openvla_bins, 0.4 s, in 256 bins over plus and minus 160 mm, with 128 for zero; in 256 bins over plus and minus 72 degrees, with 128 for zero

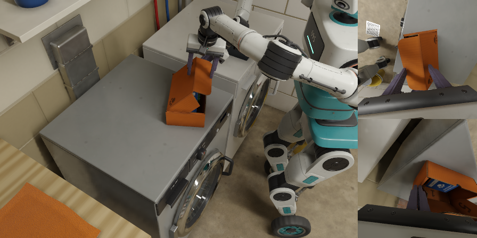R 67 -205 1327, -63 58 52, 15 75 -65, 3. L 82 -177 1185, -8 54 84, -99 -15 0, 74. Base. Camera 962, -1 -66 -75

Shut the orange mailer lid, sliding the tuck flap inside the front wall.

128 132 133 128 128 128 0 128 128 128 128 128 128 148 128 128 128
